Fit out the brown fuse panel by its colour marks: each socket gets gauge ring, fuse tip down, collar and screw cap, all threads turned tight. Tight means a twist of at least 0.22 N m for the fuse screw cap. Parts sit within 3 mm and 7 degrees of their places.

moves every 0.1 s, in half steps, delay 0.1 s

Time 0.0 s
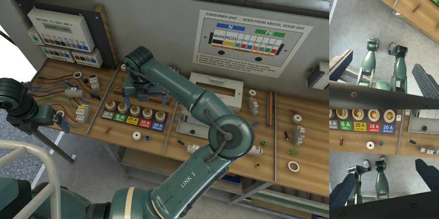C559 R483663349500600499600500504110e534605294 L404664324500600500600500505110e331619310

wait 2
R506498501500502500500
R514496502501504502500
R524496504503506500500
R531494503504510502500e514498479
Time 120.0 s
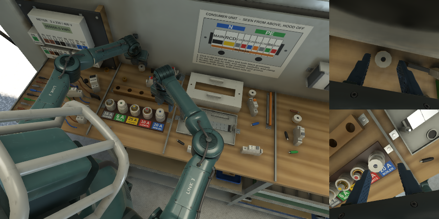C559 R499707373500600500580500440049e529647305 L466723452509594533597500474049e411652382

L501534502
L500530500
L500522500500500500460
L500514500500500500460
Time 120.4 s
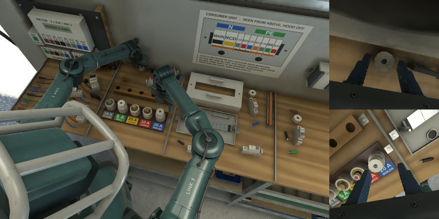C559 R499707373500600500580500440049e529647305 L466731452509594533597500474049e413656381

L500506500500500500460
L500502500500500500464
hold
hold
L500486500
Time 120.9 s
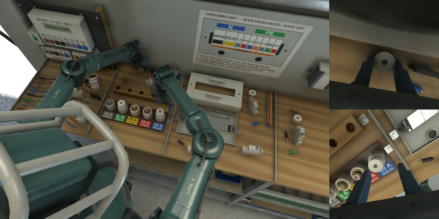C559 R499707373500600500580500440049e529647305 L466732452509594533597500474035e413657381

L500466500
L500438500
L500420500e480450504
L500408500
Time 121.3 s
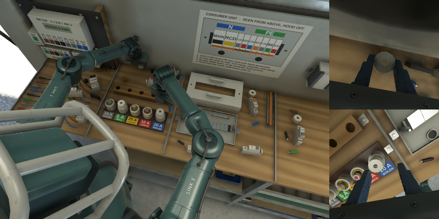C559 R499707373500600500580500440049e529647305 L466724452509594533597500474035e411654382

L497408497
L494418487
L493430475
L491456466
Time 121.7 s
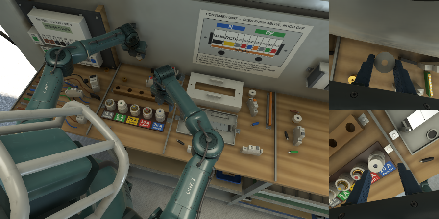C559 R499707373500600500580500440049e529647305 L465704449509594533597500474035e404642382

L491480466
L495496478
hold
L500500500
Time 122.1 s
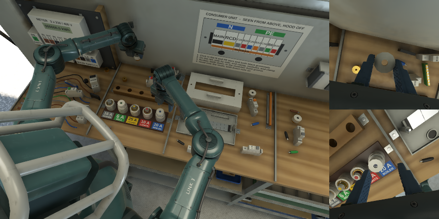C559 R499707373500600500580500440049e529647305 L464701445508594533597500474035e400640382

hold
B500500501
B500497506
B500493516
B500487528
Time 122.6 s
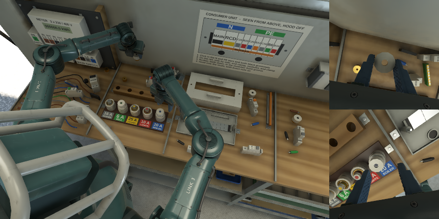C559 R498707373500600500580500441049e529647305 L463701445508594533597500475035e399640382

B501482540
B501477550
B502473559
B502470567
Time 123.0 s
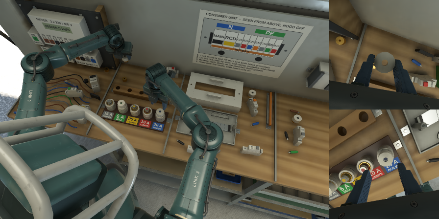C559 R489707375500600500588500453049e529647312 L443701441503594534599500490035e390640369

B502467573
B502465578
B503464580
B503464582
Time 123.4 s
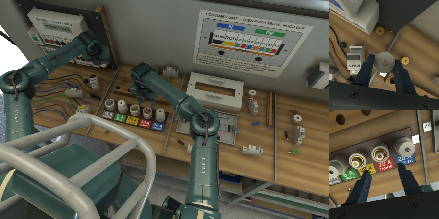C559 R477707376501600500596500471049e529647320 L419701431497594534600500509035e381640353

B503464581
B503465578
B503467574
B502470567
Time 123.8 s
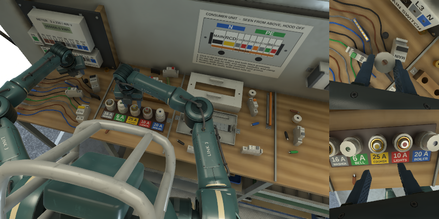C559 R460707373500600500600500496049e524647334 L391701412488594532594500534035e373640324

B502473560
B501477551
B501482541
B500487529
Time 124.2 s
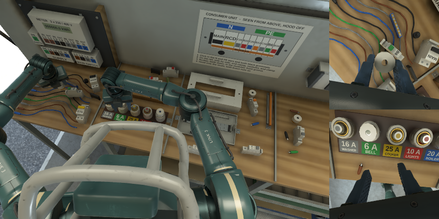C559 R451707370500600500599500511049e520647341 L376701397483594530588500548035e373640307

B500493517
hold
hold
hold
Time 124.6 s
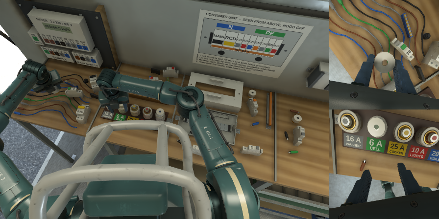C559 R449707369500600500599500514049e519647342 L373701394482594529586500551035e373640304

hold
R522500505500502500500
R548500512503506500500
R586500521503512500500
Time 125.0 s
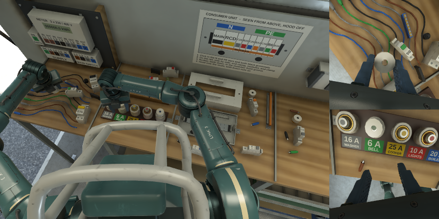C559 R454707370500600501599500513049e524647343 L373701394482594529586500551035e373640304

R611500526503516500500
R629500529503518500500
R635500530506518501500
R635500530504518499500
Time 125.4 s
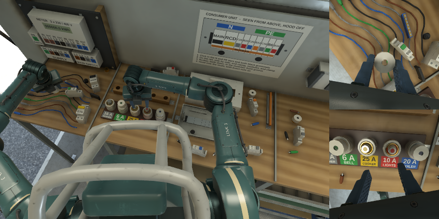C559 R475707375500600503600500502049e542646346 L374701394482594529586500551035e373640304

R636500532504520499500
R636500532504520499500
R636500532504520499500
R636500532504518499500
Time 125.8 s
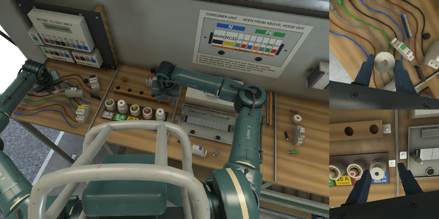C559 R504707381501600507599500488049e566646342 L374701394482594529586500551035e373640304

R635500530504518499500
R636500529504518499500
R635500530503520497500
R636500532503520497500e557496459
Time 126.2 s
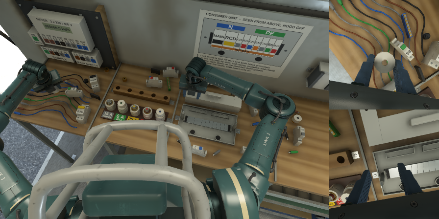C559 R532707388502599510597500475049e585646334 L374701394482594529586500551035e373640304

R636500532505518496500e551496459
R638500530506518498500e545498461
R636502529504520499500e538502464
R636500532504520499500
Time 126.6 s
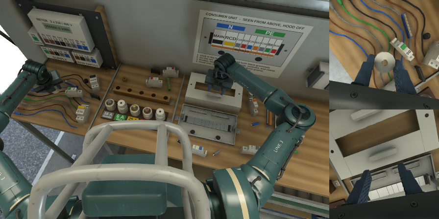C559 R564707395505599513592500460049e598646323 L374701394482594529586500551035e373640304

R636500532505518496500
R636500532505518496500
R633502529503520497500
R627512526503518497500
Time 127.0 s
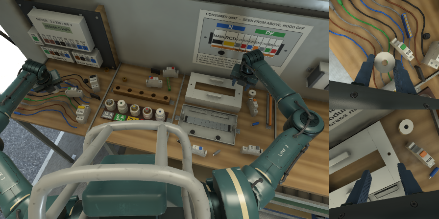C559 R589707401509599514586500450049e601646320 L374701394482594529586500551035e373640304

R611524523505516496500
R573538518503512497500
R534542511503508497500
R509530505
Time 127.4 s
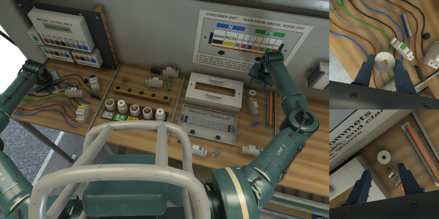C559 R609713405511598515581500441049e600649322 L374701394482594529586500551035e373640304

hold
R498502501500500500500
hold
hold
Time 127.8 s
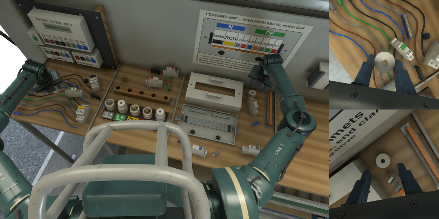C559 R610716405512598516580500440049e599651322 L374701394482594529586500551035e373640304

R500508503500486500500
R501518507500472500500
R503524510500464500500
R502526509500466500500
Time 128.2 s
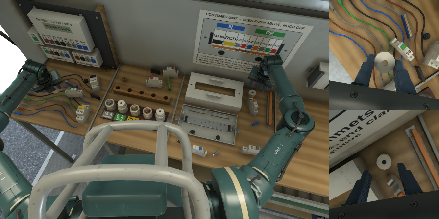C559 R610718406510598517587500451049e599652323 L374701394482594529586500551035e373640304

R502528506500478500500
R501530504
R500520503
hold
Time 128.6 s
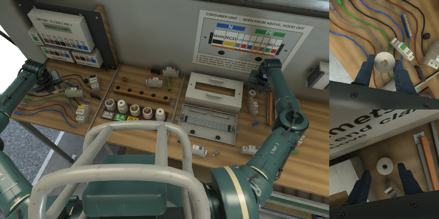C559 R610724408508598518593500463049e596655325 L374701394482594529586500551035e373640304

R502500499
hold
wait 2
R500512500
R502526499
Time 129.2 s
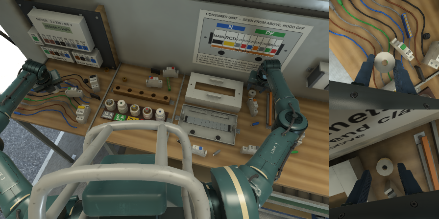C559 R611724407508598518593500462049e596655325 L374701394482594529586500551035e373640304

R500534500
R500534500
R500528500
R500522500500500500460
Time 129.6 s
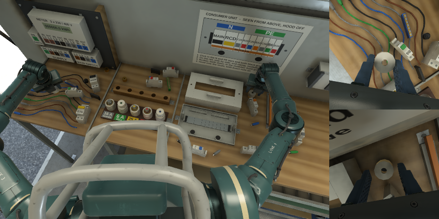C559 R611730407508598518593500462049e595658325 L374701394482594529586500551035e373640304

R500512500500500500460
R500506500500500500460
R500500500500500500461
R500502500
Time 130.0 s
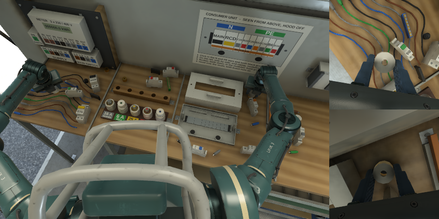C559 R611733407508598518593500462034e594659326 L374701394482594529586500551035e373640304

hold
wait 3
R500480500
R500454500
R502418499
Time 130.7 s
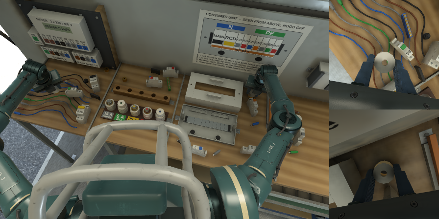C559 R611731407508598518593500462034e594659326 L374701394482594529586500551035e373640304

R499394498
R490388498500496500500e520444484
R473402496500494500500e519454485
R440436489500492500500e516472482
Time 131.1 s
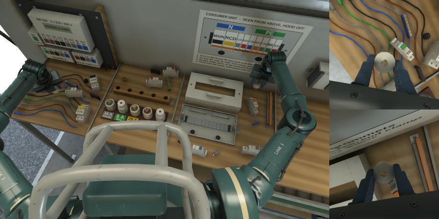C559 R609710407508598519593500464034e599650323 L374701394482594529586500551035e373640304

R406468486500490500500e513486484
R384490480500488500500e508490491
R373496479500488500500
R367498479500488500500
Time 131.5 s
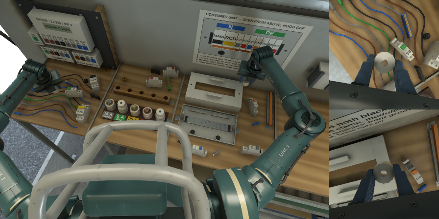C559 R586703403506598519596499472034e601645320 L374701394482594529586500551035e373640304

R367500479498486501500
R367500479498486501500
R369502477500488500500
R367500479500488500500
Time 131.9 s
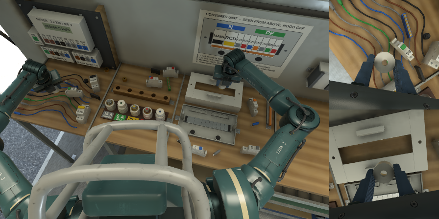C559 R562703399505598519598499480034e598645323 L374701394482594529586500551035e373640304

R367500479500488503500
R368500480500488503500e447490540
R369500477500486500500e438492545
R367498479500486500500e428494545
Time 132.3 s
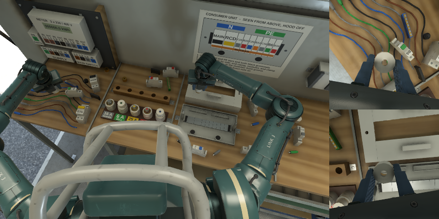C559 R534704395502598520599500488034e589644331 L374702394482594529586500551035e373640304

R367500479500488500500
R370502479500488500500
R369498477501488502500
R369500477501488502500
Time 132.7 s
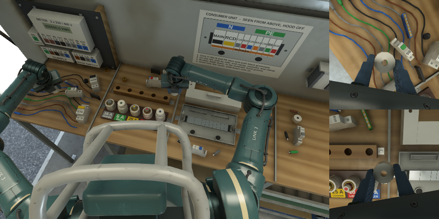C559 R503703389501598520600500499034e568643342 L374701394482594529586500551035e373640304

R370500479500488500500
R367500479500486500500
R372504478500488500500
R387520481501488502500
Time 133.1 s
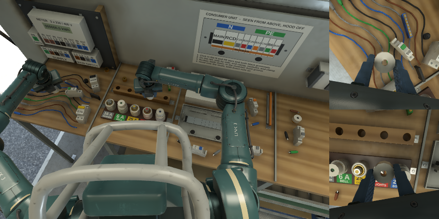C559 R479704385499598520600499507034e551644345 L374701394482594529586500551035e373640304

R409538486501490502500
R444550491500492500500
R476546496
R494530499
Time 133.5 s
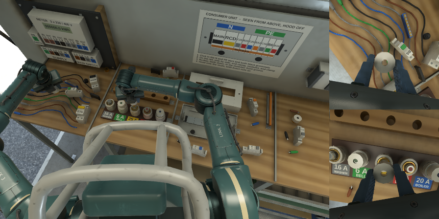C559 R463711382498598520599499513034e534648345 L373701394482594529586500551035e373640304

R500510500501498502500
hold
hold
hold
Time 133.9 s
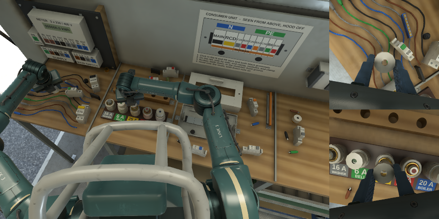C559 R462714382497598520599500514034e533650345 L374701394482594529586500551035e373640304

hold
R500516503
R500530503
R500532500
R500522500
R500518500
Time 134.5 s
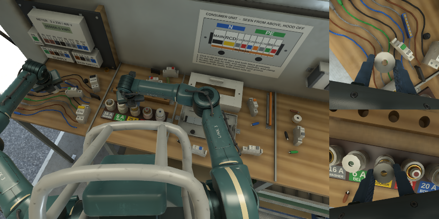C559 R462719383497598520599500514034e533653345 L374701394482594529586500551035e373640304

R500514500
hold
R500502500
hold
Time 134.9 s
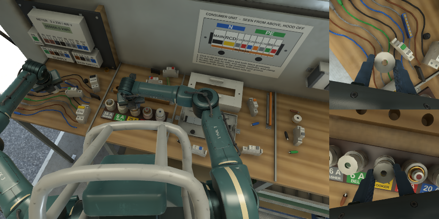C559 R462721383497598520599500514034e533654345 L374701394482594529586500551035e373640304

hold
R500500500500500500510
hold
hold
hold
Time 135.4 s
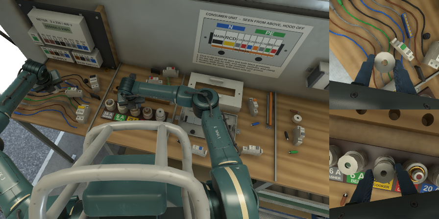C559 R462721383497598520599500514044e533654345 L374701394482594529586500551035e373640304

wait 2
R500500500496490498500
R500500500487472497500
R500500500483458495500
R500500500482452494500
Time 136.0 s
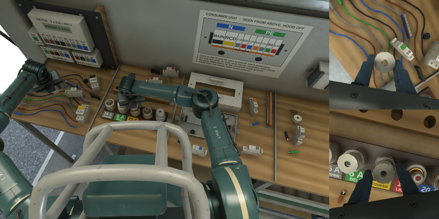C559 R462721383496599514596500527044e532654345 L374701394482594529586500551035e373640304

R500502497484452493500
R500502497482452491500
R499502498488460492500
R500500500493474495500
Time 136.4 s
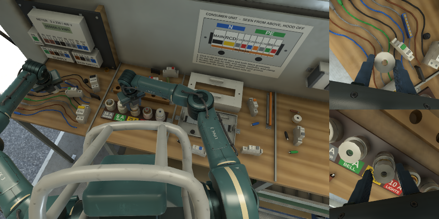C559 R462722382499600501582500557044e526655343 L374701394482594529586500551035e373640304

R501500502499486498460
R501500502500492500460
R500500500500494500461
hold
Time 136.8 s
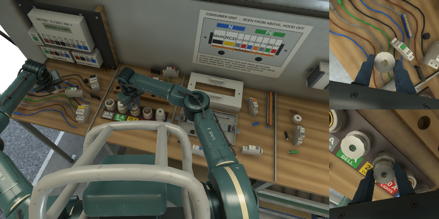C559 R462722383500600500576500565035e525655343 L374701394482594529586500551035e373640304

hold
hold
hold
R500500500500544500500
R500500500500586500500
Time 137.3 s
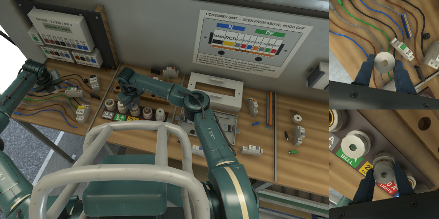C559 R462722383500600500576500564034e525655343 L374701394482594529586500551035e373640304

R500500500500608500500
R500500500501608502500
R500500500501610502500
R500500500500610500500
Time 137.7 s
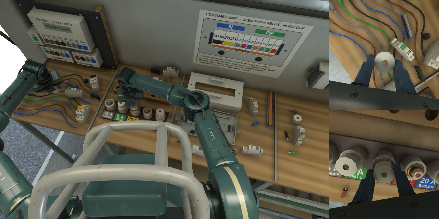C559 R462722383500600500600500504034e525655343 L373701394482594529586500551035e373640304

R500500500500610500500
R500500500501608502500
R502500499501608502500
R502500499501610502500
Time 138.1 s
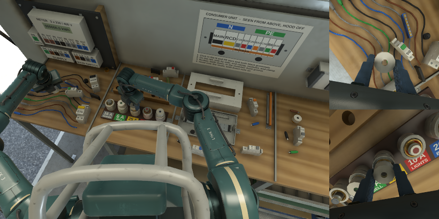C559 R462722383500600500567499426034e525655343 L373701394482594529586500551035e373640304

R502500499501610502500
R502500499501610502500
R502500499501608502500
R502500499501610502500
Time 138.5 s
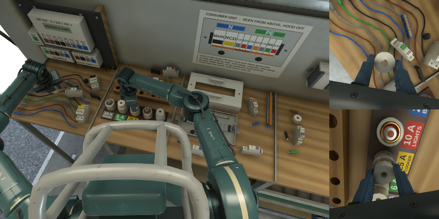C559 R462722383500600499495499400034e525656343 L373702394482594529586500551035e373640304

R502500499501610502500
R502500499501608502500
R503500497502608499500
R502500496500610500500
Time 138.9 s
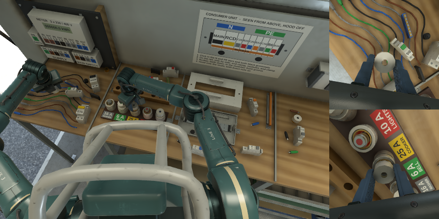C559 R462722383499600500426499432034e525656343 L373701394482594529586500551035e373640304

R502500496500610500500
R502500496500608500500
R500500497500608500500
R500500497500610500500
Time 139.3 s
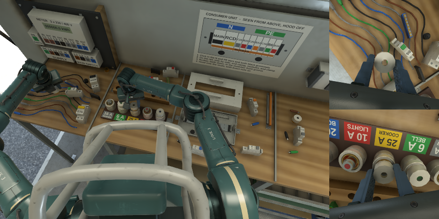C559 R462722383500600500400500494034e526656343 L373702394482594529586500551035e373640304

R500500497500608500500
R500500497500608500500
R500500497500610500500
R500500497500610500500
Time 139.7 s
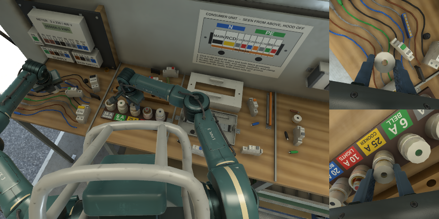C559 R462722383500600500425500566034e525656343 L374701394482594529586500551035e373640304

R500500497501608502500
R499500498501604502500
R499500498501590502500
R499500498501570502510
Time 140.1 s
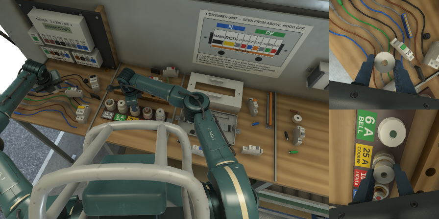C559 R462722383501600500493500600034e525657343 L373701394482594529586500551035e373640304

R499500498501542502500
R500500500501520502500
hold
hold
